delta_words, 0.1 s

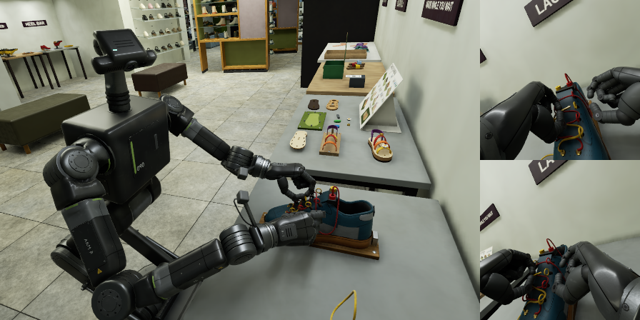R 151 488 591, 51 35 79, 85 -34 -40, 5, tips 18 33 106, 18 62 108, 6 44 74, -10 40 66, -21 39 60. L 160 484 653, 53 78 -32, -82 57 2, 0, tips 18 -38 106, 19 -52 108, 7 -45 63, -10 -42 56, -22 -42 51. Base. Camera 607, -3 47 88, 100 6 0

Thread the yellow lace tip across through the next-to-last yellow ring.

R right 1 up 1 away 6 open 1t500500500i500501500m500500500r500500500l500500500 L right 2 down 3 near 4 tipnear 3 cw 1 tipleft 1t501495497i501506497m500500500r500500500l500500500 B500500500
